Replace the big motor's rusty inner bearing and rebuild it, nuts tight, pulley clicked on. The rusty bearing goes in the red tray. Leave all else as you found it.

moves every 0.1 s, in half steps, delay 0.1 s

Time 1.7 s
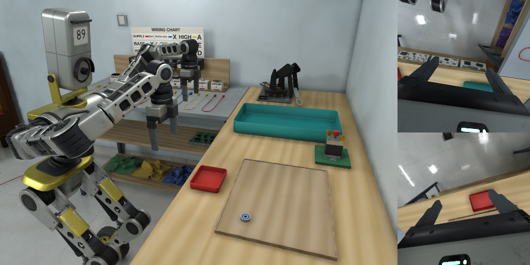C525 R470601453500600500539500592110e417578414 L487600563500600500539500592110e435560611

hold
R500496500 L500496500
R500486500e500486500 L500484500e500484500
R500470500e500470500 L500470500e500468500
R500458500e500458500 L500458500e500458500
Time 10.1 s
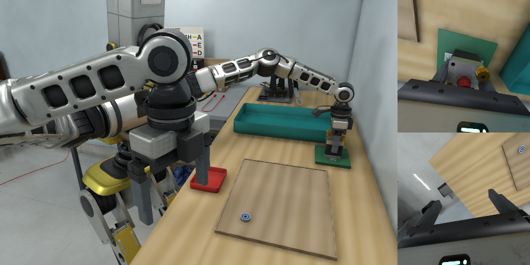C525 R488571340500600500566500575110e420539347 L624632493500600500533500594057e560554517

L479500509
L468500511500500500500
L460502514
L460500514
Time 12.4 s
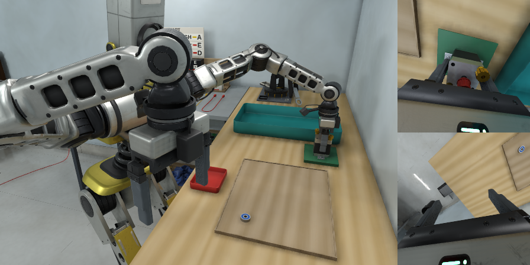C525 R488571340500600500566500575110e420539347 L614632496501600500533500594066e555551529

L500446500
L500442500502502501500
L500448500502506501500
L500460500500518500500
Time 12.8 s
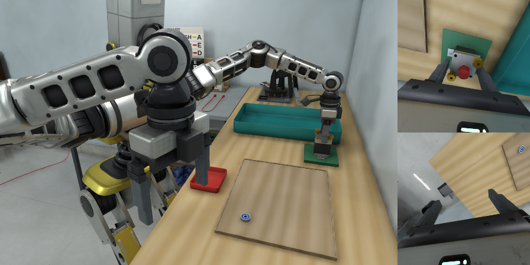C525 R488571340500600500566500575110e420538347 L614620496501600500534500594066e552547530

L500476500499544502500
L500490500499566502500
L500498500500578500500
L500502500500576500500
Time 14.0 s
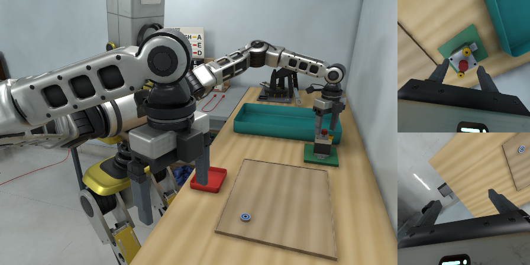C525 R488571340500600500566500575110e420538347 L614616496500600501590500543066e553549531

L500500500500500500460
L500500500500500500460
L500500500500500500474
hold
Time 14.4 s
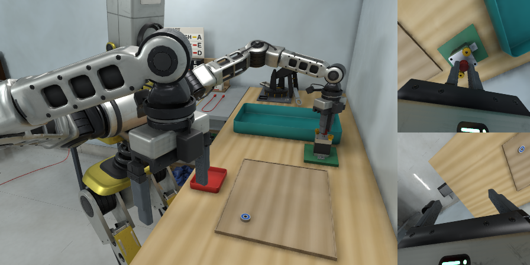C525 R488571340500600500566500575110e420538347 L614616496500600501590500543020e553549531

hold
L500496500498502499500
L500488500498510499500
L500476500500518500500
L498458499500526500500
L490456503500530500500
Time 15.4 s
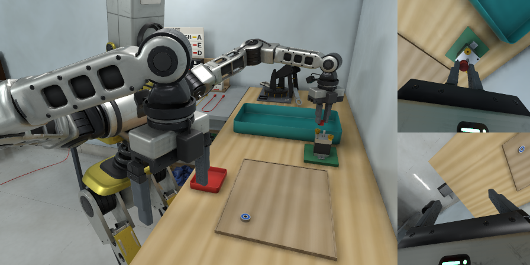C525 R488571340500600500566500575110e420538347 L608607498500600500599500514020e548549538

L415546520501530503500
L415552518501530503500e465660540
L415560520501530503500e453654526
L414564526502530501500e438612527
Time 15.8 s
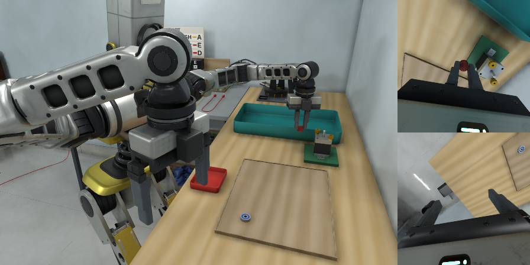C525 R488571340500600500566500575110e420539347 L588617502501600499599499488020e537584553

L417566525502530501500e431564533
L424566523501530503500e429532538
L441564517499532502500e439510534
L459556512500530500500e456502523
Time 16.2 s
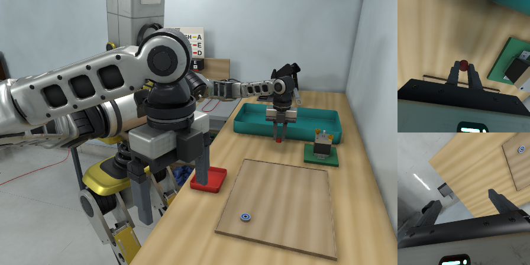C525 R488571340500600500566500575110e420538347 L573630506500600499595500468020e526594558

L478542506500524500500
L492530503500516500500
L499516502
L500506500500502500500
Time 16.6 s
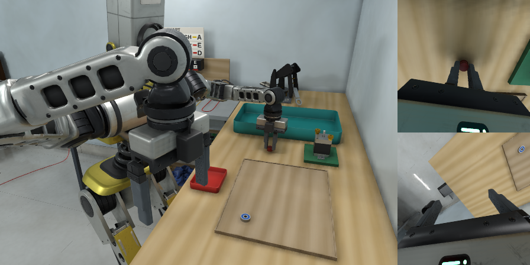C525 R488571340500600500566500575110e420539347 L567640508500600499587499451020e519594562

hold
hold
L500500500500500500515
L500500500500500500507
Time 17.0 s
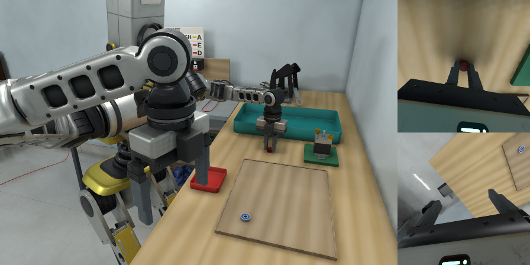C525 R488571340500600500566500575110e420539347 L567640508500600499587499450020e519594562

hold
hold
hold
L500492500500506500500
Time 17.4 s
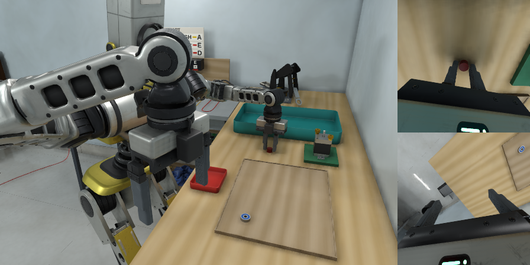C525 R488571340500600500566500575110e420538347 L567640508500600499587499450027e519595562

L502476501500516500500
L513452499502528501500
L530428495500538500500
L551420492500542500500
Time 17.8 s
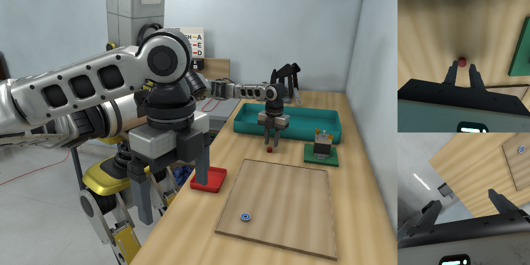C525 R488571340500600500566500575110e420538347 L570631507500600499576499435027e523591561

L570422491500542500500
L585432491502542501500
L594444490502542501500
L600460488500542500500
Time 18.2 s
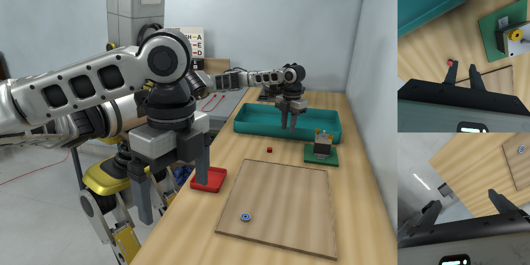C525 R488571340500600500566500575110e420538347 L585617506499600500554501416027e534581557

L604474488498542499500
L593496488501542498500
L575520491501542498500
L549534496501536498500
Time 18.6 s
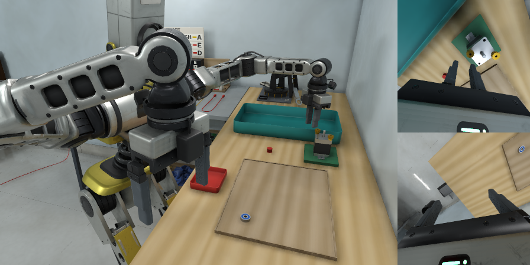C525 R488571340500600500566500575110e420538347 L605613503499600500525501403027e546562546

L524534499499526497500
L506524500499516497500
L501514503
hold
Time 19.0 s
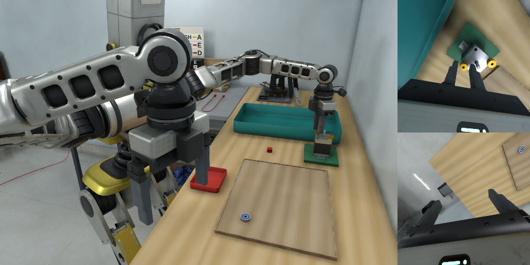C525 R488571340500600500566500575110e420538347 L610619503500600500508500400027e549559541

L500502500
hold
hold
L500500500500500500473
hold
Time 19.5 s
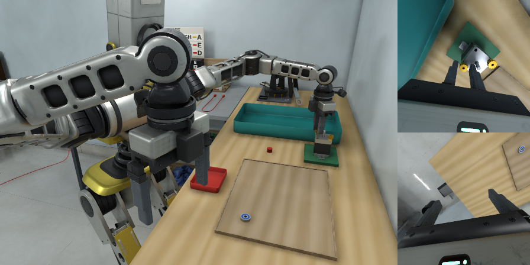C525 R488571340500600500566500575110e420539347 L610619503500600500508500400025e549559541

hold
hold
L500500500500488500500
L500500500500446500500e499506502
L500500500500402500500
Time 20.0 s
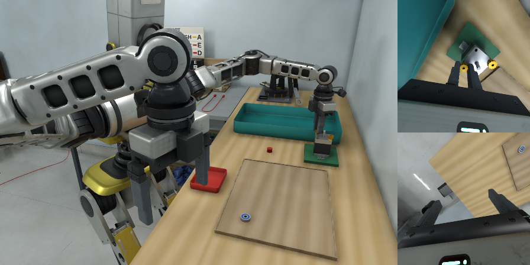C525 R488571340500600500566500575110e420539347 L610619503500600500512500401018e549559541

L500500500499384502500
L500500500500380500500
L500500500500380500500
L501500498500380500500
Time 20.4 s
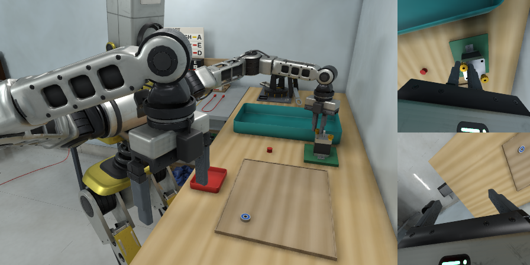C525 R488571340500600500566500575110e420538347 L610619503500600500579500439018e549560541

L501500498500380500500e500504500
L501500498500380500500
L501500498500380500500
L501500498500380500500
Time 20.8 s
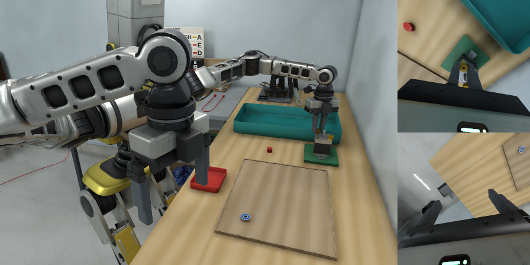C525 R488571340500600500566500575110e420539347 L610619503500600500597500524018e549560541

L501500498500380500500
L503500499500380500500
L503500499500380500500
L503500499500380500500
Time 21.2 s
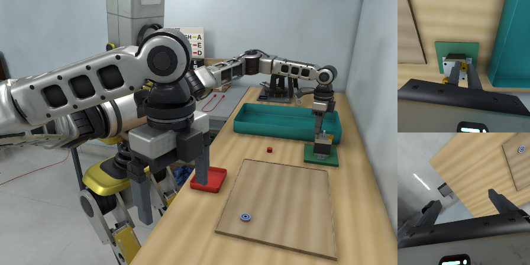C525 R488571340500600500566500575110e420539347 L610619503500600500531500595018e549559541

L503500499500380500500e499504502
L503500499500380500500
L502500501501380498500
L502500501501380498500
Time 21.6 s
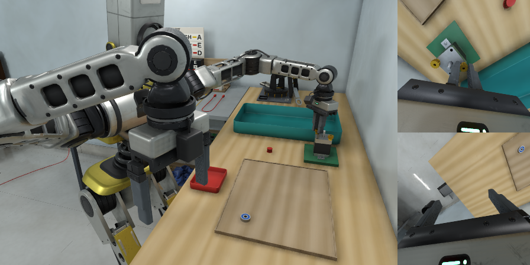C525 R488571340500600500566500575110e420538346 L610619503500600500445500583018e549559541

L502500501500380500500
L502500501500380500500
L502500501500380500500
L502502501500392500500e500502500
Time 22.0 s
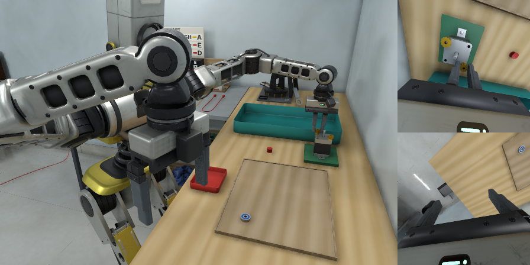C525 R488571340500600500566500575110e420538346 L610619503500600500400500509018e549558541

L502502501500434500500
hold
hold
L500502500500500500515
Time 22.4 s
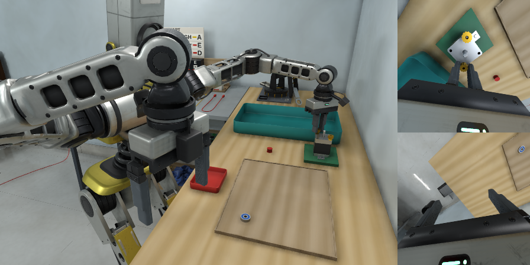C525 R488571340500600500566500575110e420538346 L610619503500600500405500469018e549558541

L500502500500500500508
hold
L500500500
hold
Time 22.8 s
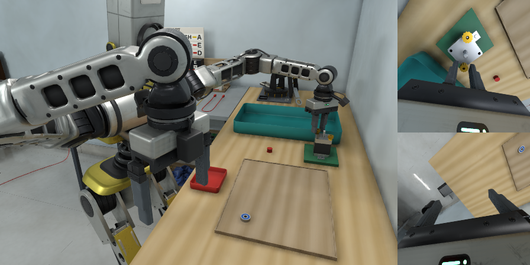C525 R488571340500600500566500575110e420538347 L610619503500600500405500469026e549558541

L500500500500532500500
L500500500500580500500
L500500500500610500500
L500500500500618500500
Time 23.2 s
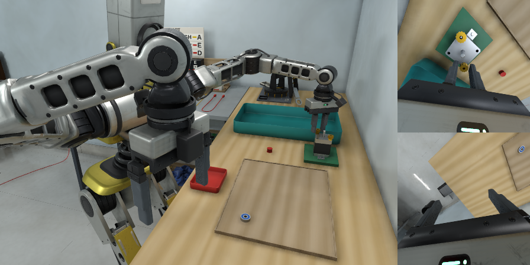C525 R488571340500600500566500575110e420538347 L610619503500600500400500507026e549558541

L500500500500620500500
L500500500500620500500
L500500500500620500500e499508502
L500500500500620500500
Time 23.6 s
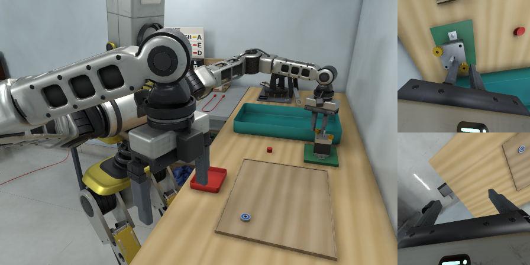C525 R488571340500600500566500575110e420538347 L610619503500600500434500575026e549558541

L500500500500620500500
L500498500500620500500
L500500500500620500500
L500500500500620500500
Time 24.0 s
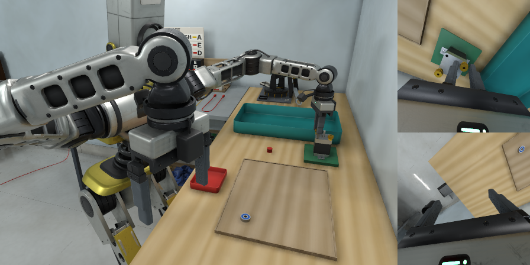C525 R488571340500600500566500575110e420539347 L610619503500600500529500596026e549559541

L500500500500620500500
L500500500500620500500
L500500500500620500500
L500500500500620500500e499508502
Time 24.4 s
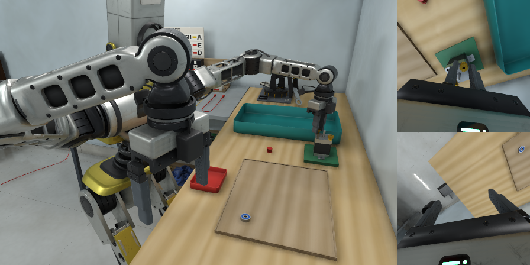C525 R488571340500600500566500575110e420539347 L610619503500600500588501547026e549559541

L500500500501620498500
L499502502500620500500
L500500500500620500500
L500500500500620500500
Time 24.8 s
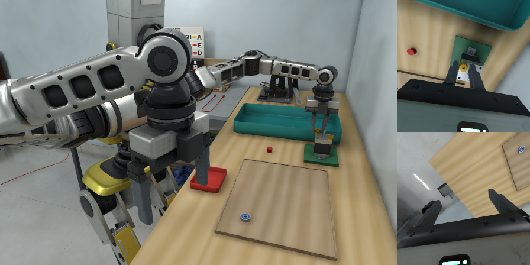C525 R488571340500600500566500575110e420539347 L610619503500600500592500460026e549560541

L500500500500620500500
L500500500500620500500
L500500500500588500500
L500500500500540500500
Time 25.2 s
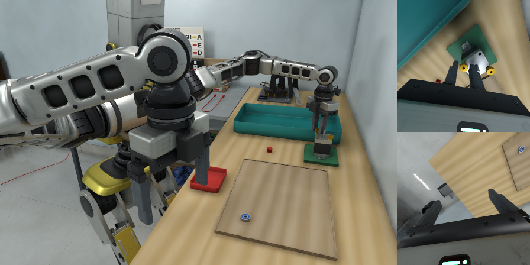C525 R488571340500600500566500575110e420539347 L610619503499600500526500403026e549559541

hold
hold
L500500500500500500474
hold
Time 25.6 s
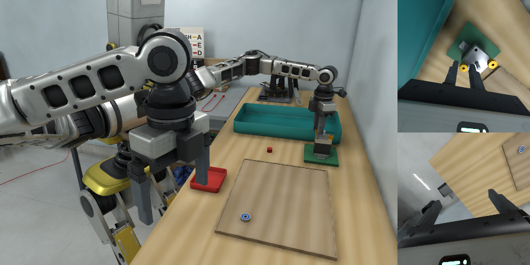C525 R488571340500600500566500575110e420539347 L610619503499600500508501400026e549559541

hold
hold
L500500500498488499500
L500500500498444499500
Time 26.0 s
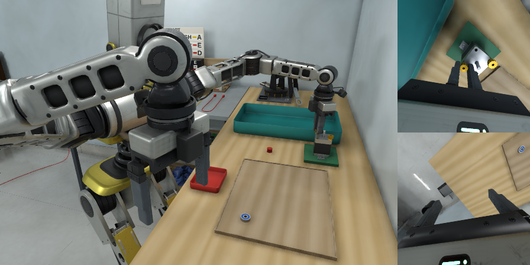C525 R488571340500600500566500575110e420539347 L610619503499600501508501400018e549559541

L500500500500402500500e499506502
L500500500500384500500
L500500500500380500500
L500500500500380500500
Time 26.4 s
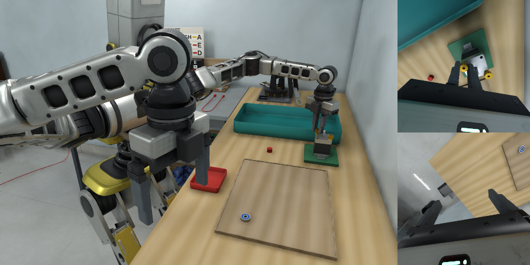C525 R488571340500600500566500575110e420539347 L610619503500600500572500431018e549560541

L500500500500380500500
L500500500500380500500
L501500498500380500500
L501500498500380500500
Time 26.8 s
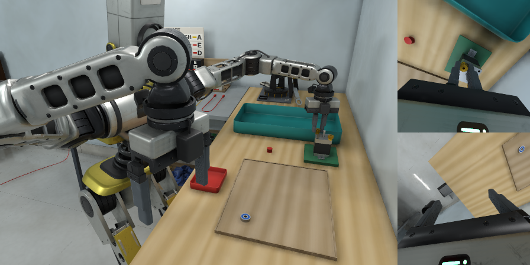C525 R488571340500600500566500575110e420539347 L610619503500600500600500502018e549559541

L500500500500380500500e502506501
L500500500500380500500
L500500500500380500500
L501500498500380500500
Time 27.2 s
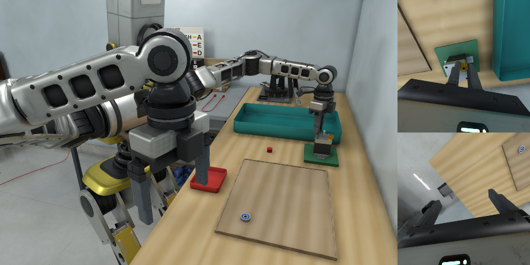C525 R488571340500600500566500575110e420538347 L610619503500600500561500580018e549560541

L503500499500380500500
L502500501500380500500
L502500501500380500500
L502500501500380500500
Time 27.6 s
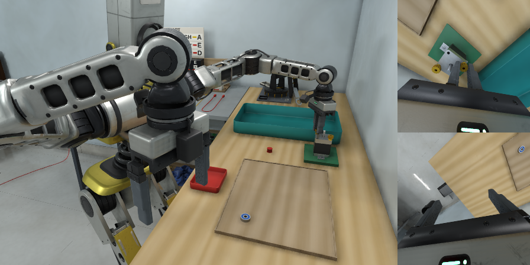C525 R488571340500600500566500575110e420539347 L610619503500600500475500597018e549559541

L502500501500380500500e500502500
L502500501500380500500
L502500501500380500500
L502500501500380500500
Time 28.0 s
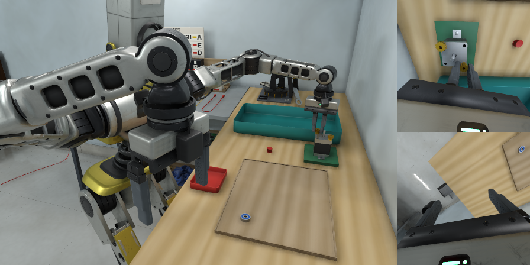C525 R488571340500600500566500575110e420539347 L610619503500600500405500531018e549558541

L500500500500390500500
L500500500500434500500
L500500500500478500500
hold
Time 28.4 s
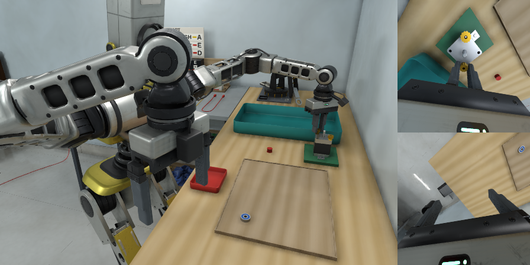C525 R488571340500600500566500575110e420539347 L610619503500600500405500469018e549558541

hold
L500500500500500500515
L500500500500500500508
hold
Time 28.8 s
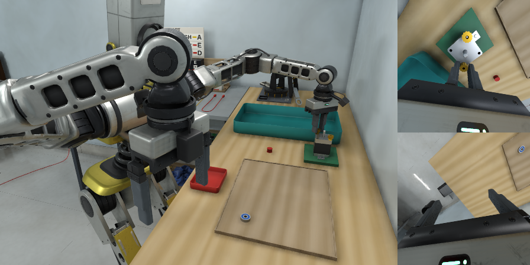C525 R488571340500600500566500575110e420539347 L610619503500600500405500469028e549558541

hold
L500500500500512500500
L500500500500556500500
L500500500500598500500e502508501
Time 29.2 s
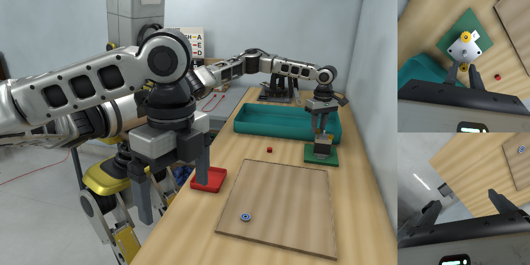C525 R488571340500600500566500575110e420539347 L610619503500600500403500477026e549558541

L500500500500616500500
L500502500500620500500
L500500500500620500500
L500500500500620500500
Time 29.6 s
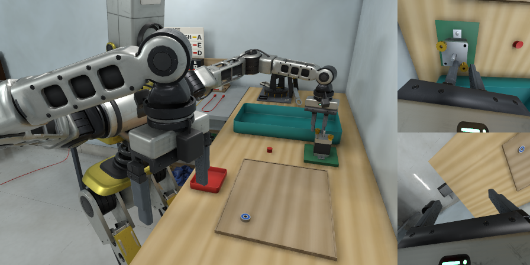C525 R488571340500600500566500575110e420539347 L610619503501600500419500559026e549559541

L500500500500620500500
L500500500500620500500
L500500500500620500500
L500500500500620500500e503506499
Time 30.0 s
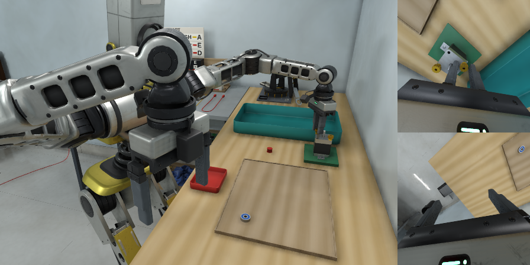C525 R488571340500600500566500575110e420539347 L610619503500600499496501600026e549559541

L500500500500620500500
L500500500500620500500
L500500500500620500500
L500500500501620498500
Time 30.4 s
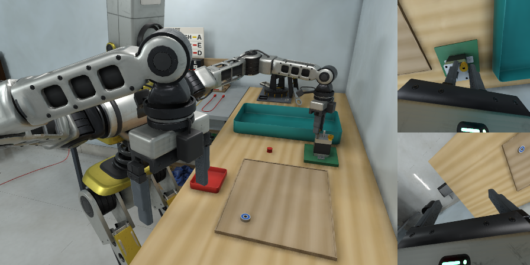C525 R488571340500600500566500575110e420539347 L610619503500600499583501556026e549559541

L500500500501620498500
L500500500500620500500
L500500500502618501500e503508499
L500500500502618501500
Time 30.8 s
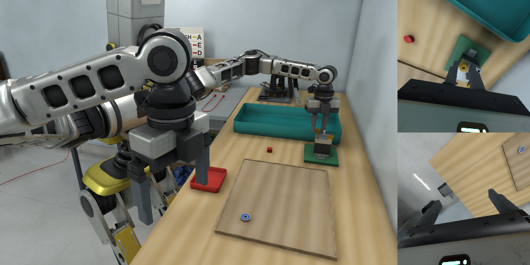C525 R488571340500600500566500575110e420539347 L610619503500600500596500471026e549560541

L499502502500620500500
L500500500498620499500
L500500500500620500500
L500500500500610500500
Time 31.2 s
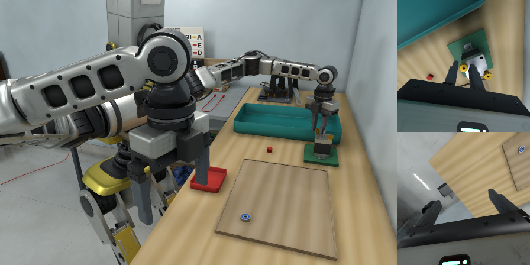C525 R488571340500600500566500575110e420538347 L610619503500600500537500407026e549560541

L500500500500566500500
L500500500
hold
hold
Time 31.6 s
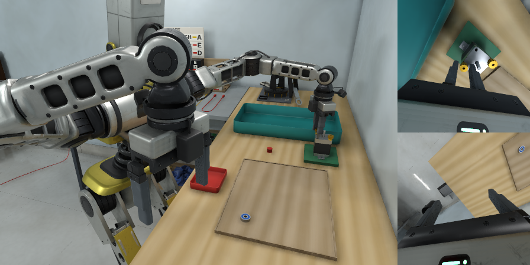C525 R488571340500600500566500575110e420539347 L610619503500600500508500400026e549560541

L500500500500500500474
hold
hold
hold
L500500500500488500500
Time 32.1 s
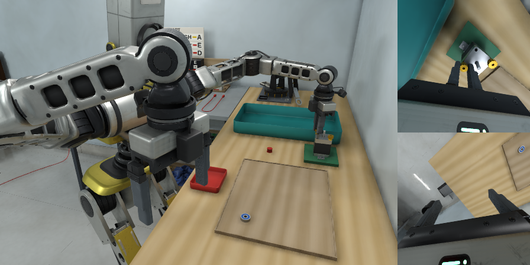C525 R488571340500600500566500575110e420539347 L610619503500600500508501400018e549560541

L500500500500446500500
L500500500500404500500
L500500500500384500500
L500500500500380500500
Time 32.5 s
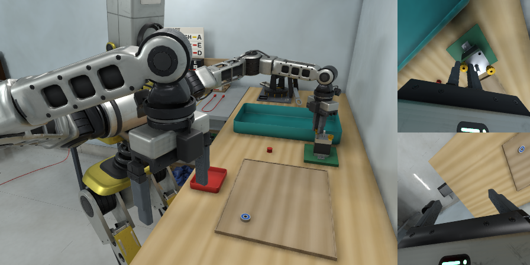C525 R488571340500600500566500575110e420538347 L610619503499600500545501411018e549560541

L500500500500380500500e499504502
L500500500500380500500
L500500500500380500500
L500500500500380500500
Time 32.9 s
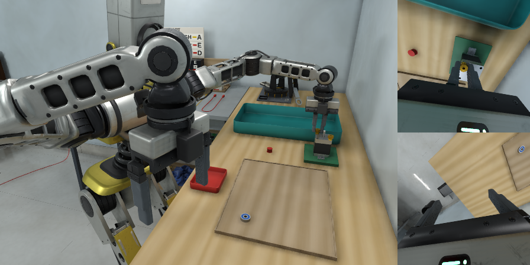C525 R488571340500600500566500575110e420538347 L610619503500600500598500480018e549560541

L500500500500380500500
L500500500500380500500
L500500500500380500500e499504502
L500500500500380500500
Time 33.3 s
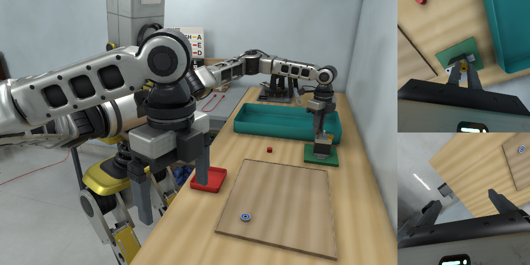C525 R488571340500600500566500575110e420538347 L610619503500600500577500564018e549559541

L500500500500380500500
L500500500500380500500
L500500500500380500500
L500500500500380500500
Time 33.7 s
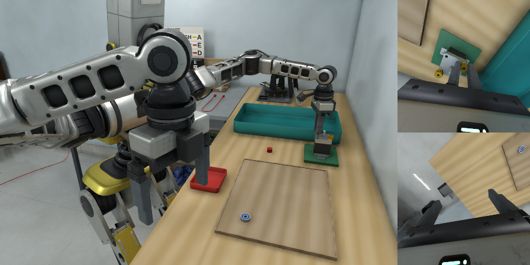C525 R488571340500600500566500575110e420539347 L610619503500600500498500600018e549559541

L500500500500380500500
L500500500500380500500e503504499
L500500500500380500500
L500500500500380500500
